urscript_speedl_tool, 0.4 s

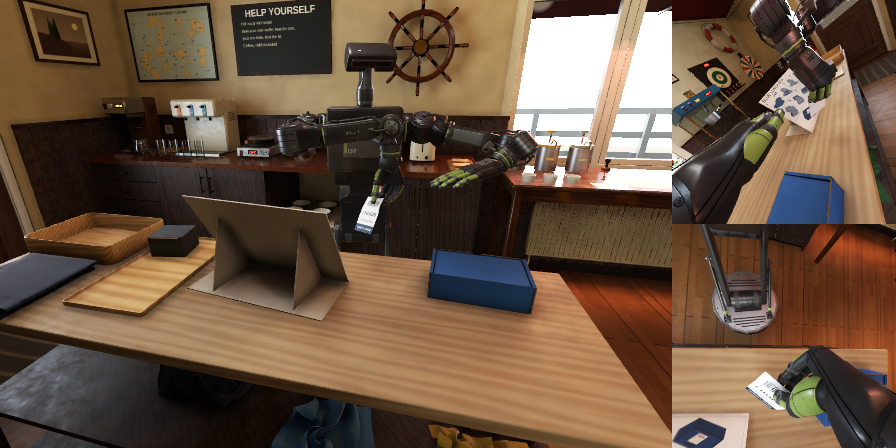R 117 312 1001, -47 79 -40, 60 61 51, 0, tips 15 40 124, 21 52 125, 4 50 124, -13 48 122, -27 49 109. L 345 290 926, -33 94 -9, 90 34 26, 30, tips 55 -104 74, 27 -144 97, 5 -154 102, -17 -145 97, -40 -123 85. Base. Camera 518, 0 36 93, 100 1 0

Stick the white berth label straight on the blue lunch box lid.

speedl(in_tool([0.000, 0.000, 0.000, 0.00, 0.00, 0.00]), a=5) # right
rq_move(255) # right
set_thumb([0.000, 0.000, 0.000]) # right
set_index([0.000, 0.000, 0.000]) # right
set_middle([0.000, 0.000, 0.000]) # right
set_ring([0.000, 0.000, 0.000]) # right
set_little([0.000, 0.000, 0.000]) # right
speedl(in_tool([0.000, 0.000, 0.000, 0.00, 0.00, 0.00]), a=5) # left
rq_move(175) # left
set_thumb([0.000, 0.000, 0.000]) # left
set_index([0.000, 0.000, 0.000]) # left
set_middle([0.000, 0.000, 0.000]) # left
set_ring([0.000, 0.000, 0.000]) # left
set_little([0.000, 0.000, 0.000]) # left
set_base([0.051, 0.267, -0.119])
